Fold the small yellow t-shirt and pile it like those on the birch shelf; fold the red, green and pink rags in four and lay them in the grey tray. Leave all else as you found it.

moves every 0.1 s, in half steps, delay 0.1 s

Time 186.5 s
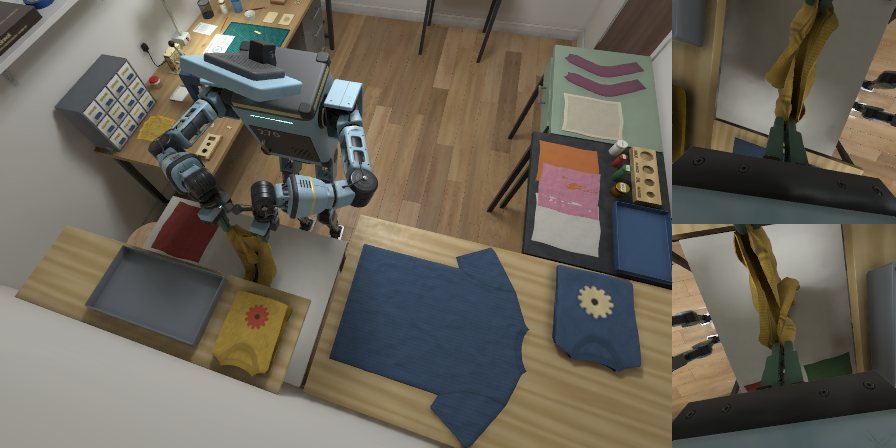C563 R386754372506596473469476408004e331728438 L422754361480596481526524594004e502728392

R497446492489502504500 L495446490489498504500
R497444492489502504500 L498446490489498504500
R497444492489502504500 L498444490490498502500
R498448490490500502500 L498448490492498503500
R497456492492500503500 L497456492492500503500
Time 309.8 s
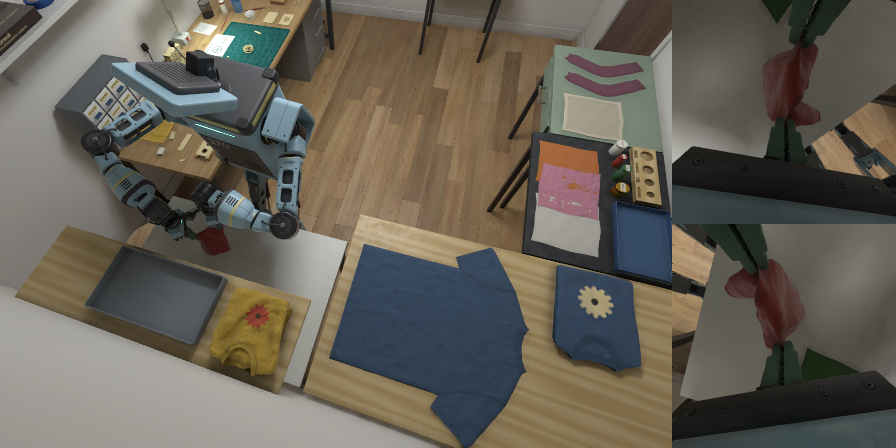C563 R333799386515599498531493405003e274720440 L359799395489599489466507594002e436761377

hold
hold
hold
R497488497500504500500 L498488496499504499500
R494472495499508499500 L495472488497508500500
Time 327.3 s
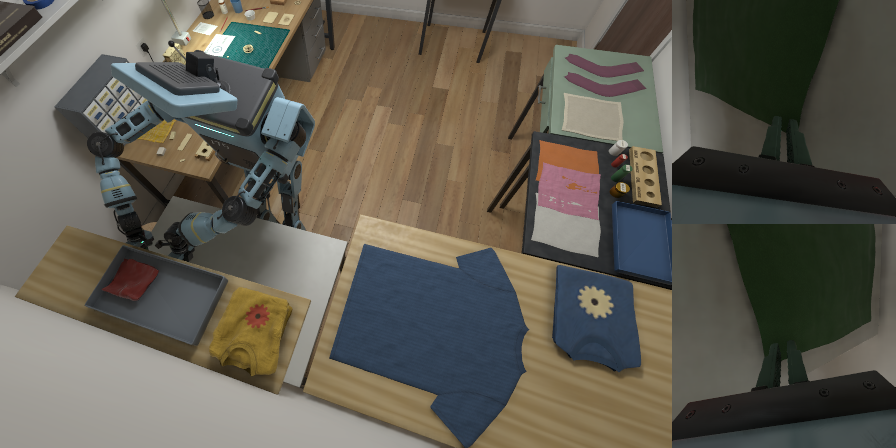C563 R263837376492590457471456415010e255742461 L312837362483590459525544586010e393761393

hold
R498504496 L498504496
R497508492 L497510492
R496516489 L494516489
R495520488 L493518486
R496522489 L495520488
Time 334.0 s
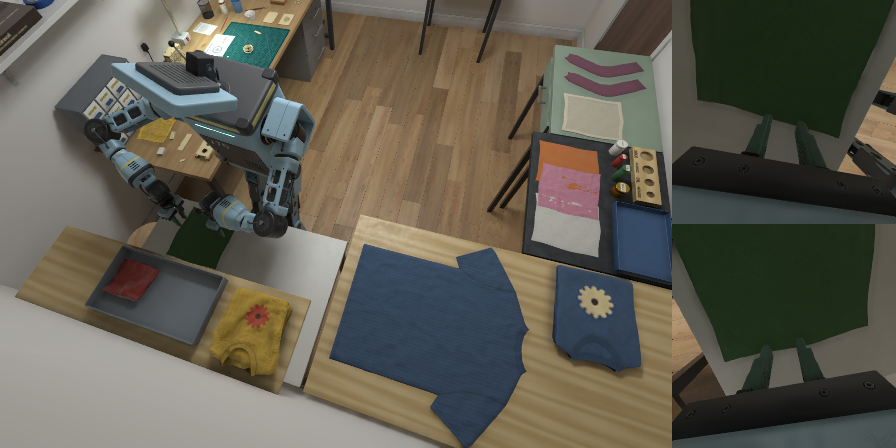C563 R295834421502599488470489405033e248741476 L349833405492599491529511595033e422763379

R484504473515500495500 L494506468514500496500
R487506475512500495500 L496508475511500496500
R492508482508500497500 L497508482508502497500
R494508492506500500500 L496506489507502498500
R497504497
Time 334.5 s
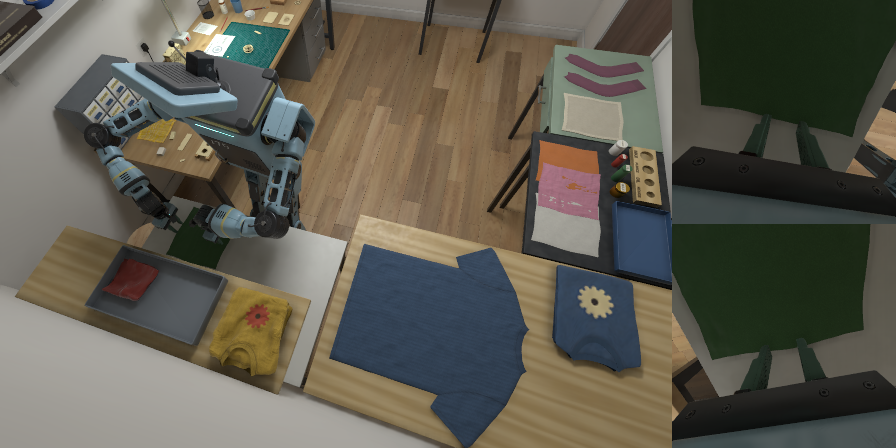C563 R292835415505600497470499405036e250741471 L348835398495600501530501595036e423762379

hold
L500500500
hold
R499502501 L500502500
R496510504 L499512501
R493522507 L497522503
R493534507 L497534503
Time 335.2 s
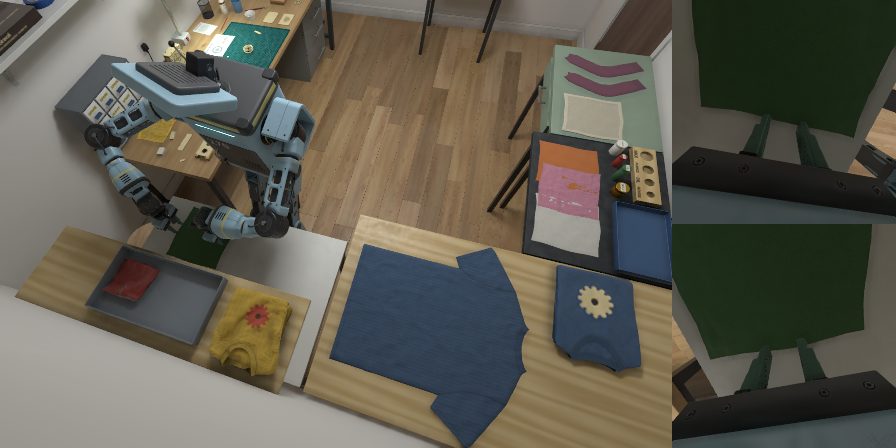C563 R291836416505600498470500405036e250742471 L348837398495600502530500595036e423764380

R495540506 L499540501
R497534503e508512491 L499536501500502500500
R500524500500502500500 L500524500
R501512499 L500510500
L501506501500500500503
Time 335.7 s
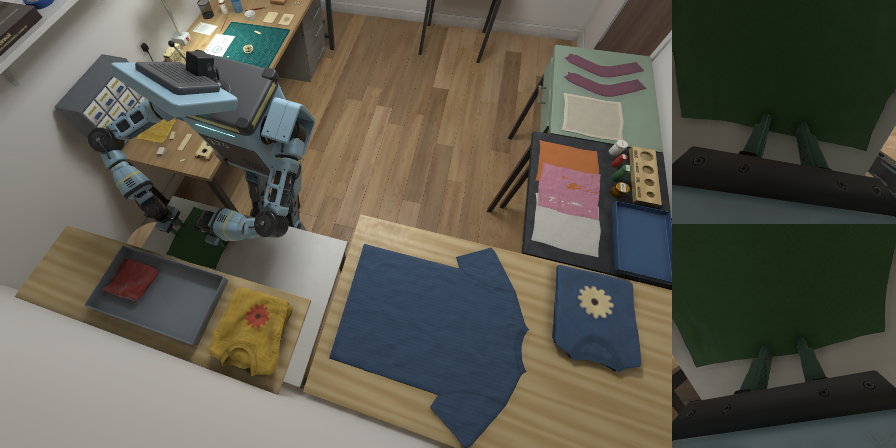C563 R290844416505600498469499405036e252745469 L347844398495600501531500595036e422767382

hold
hold
hold
hold
R500506503501500499496 L500506500500498500494
hold
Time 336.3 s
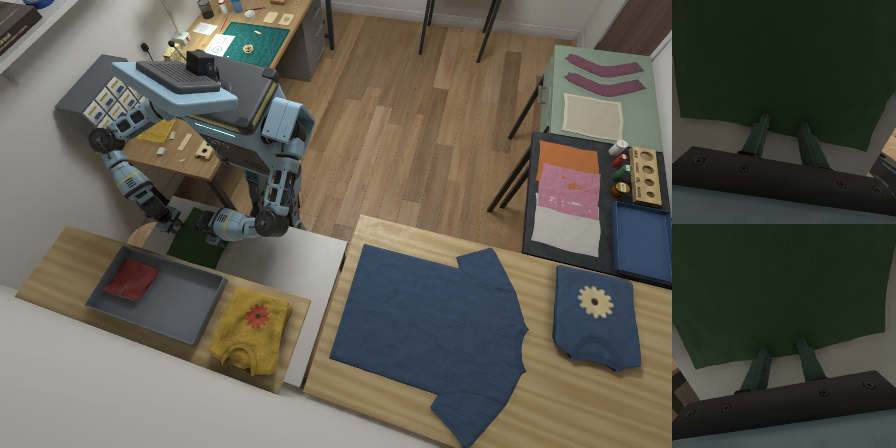C563 R290844416505600498469499405036e252745469 L348844399495600501531500595038e422767382

L501506501
hold
R499506501500500500494 L501506501501500499494
hold
hold
hold
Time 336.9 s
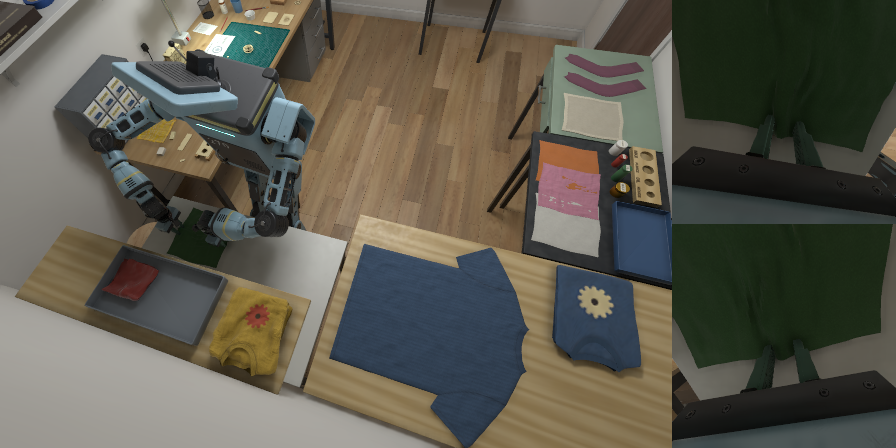C563 R290844416505600498469499405027e252745470 L348844399495600501530500595027e422767382

R500506503501500499495 L500506500501500501495
hold
R499506501500500500497 L503506500500500500497
hold
R499506501503500500496 L501506501501500499497
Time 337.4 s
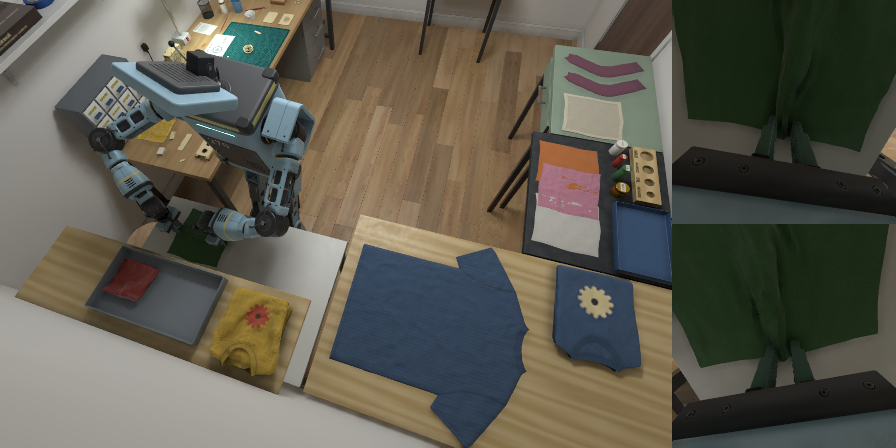C563 R290844416505600498469499405019e252745470 L347844399495600501530500595019e422767382

hold
L501506499500500500497
hold
R500506503500500500495 L501506501500500500497
hold
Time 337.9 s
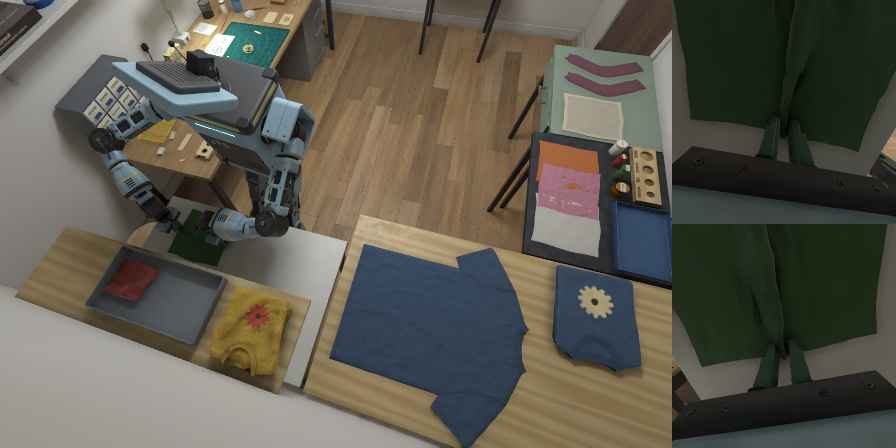C563 R290844416505600498469500405011e252745469 L347844399495600501530501595011e422767382

R500506503500500500497 L501506501501500499497
hold
L501506499500500500495
hold
hold
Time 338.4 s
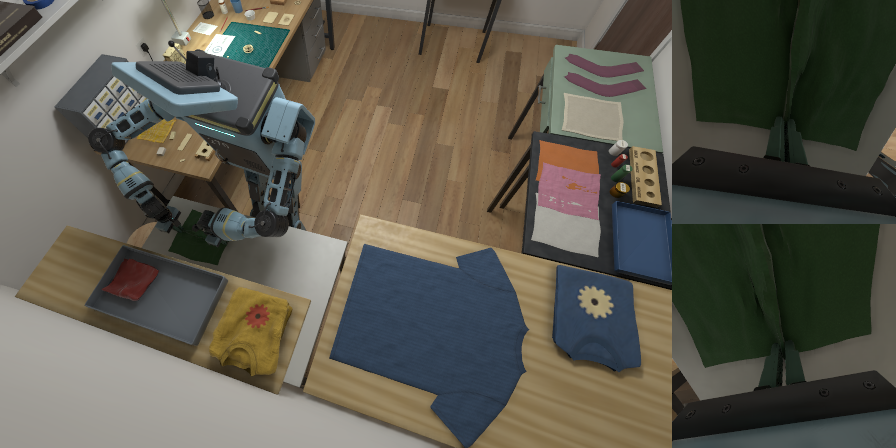C563 R290844416505600498469499405006e252745469 L347844399495600501530501595003e422767382

R499506501501500499495
hold
R499506501
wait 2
R499500501 L501500501
R499492501 L501492501
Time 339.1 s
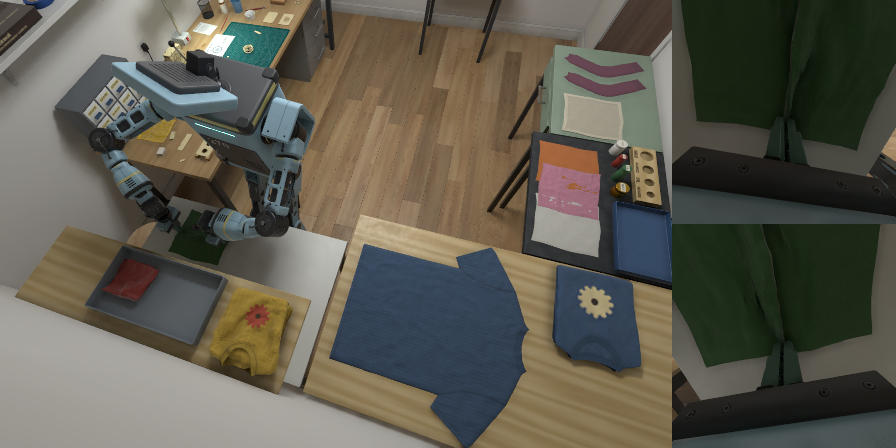C563 R290844417505600498469500405003e252745470 L348844399495600501530500595002e422767382

R500480500 L501478499
R500468500 L500468497
R500464500 L500464497501502499500e499476489
R499462499 L501462499e499474489
R500462500500504500500 L500460497500504500500e502476489
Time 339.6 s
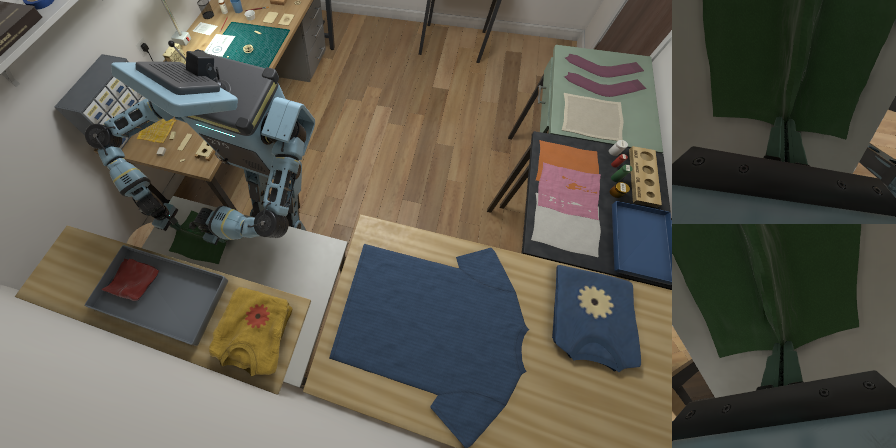C563 R290836417505600498469500405002e250741472 L348836398495600502531500595002e423762380

R500460500499506501500 L500460494497504500500
R501458501496508502500 L498458493496506502500
R500456500496508502500 L498456490496508502500
R503458500496508502500 L499456486496508502500
R503458500496508502500 L497458482496508502500
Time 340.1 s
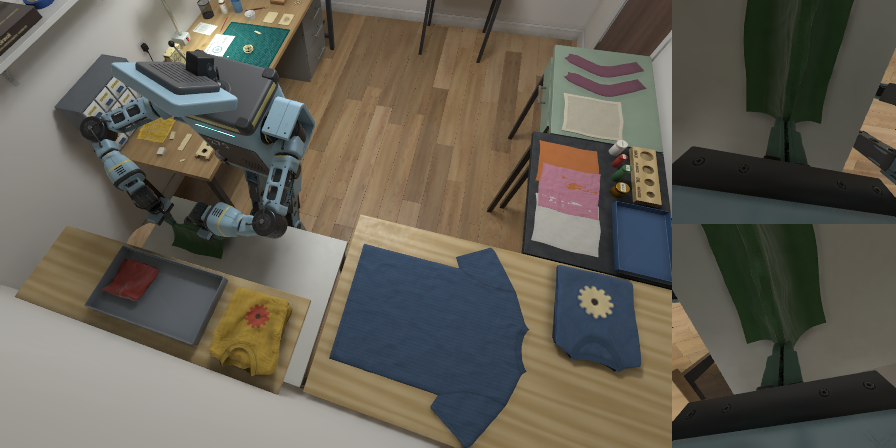C563 R290824416504600494463496407002e248736476 L347824396494600499537504593002e424756377

R506458500496508502500e496476507 L497460479494508500500
R506460500496510502500 L497462479493508502500
R506466500495512503500 L494464476493510505500
R505470497492514506500 L494470471492512506500
R511472491488518511500 L492472461488518508500
